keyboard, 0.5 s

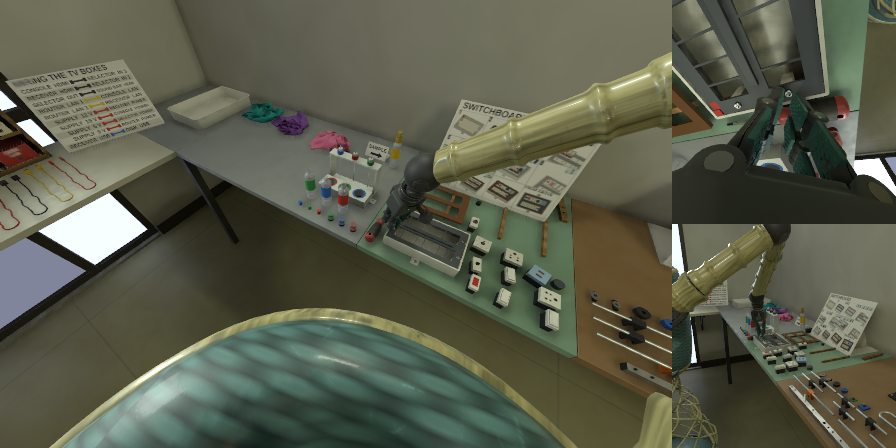R 176 542 457, -10 97 21, -92 0 -40, 14. Base. Camera 601, 0 77 63, 100 0 0

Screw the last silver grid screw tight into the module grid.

> d1 r9 s1 z35
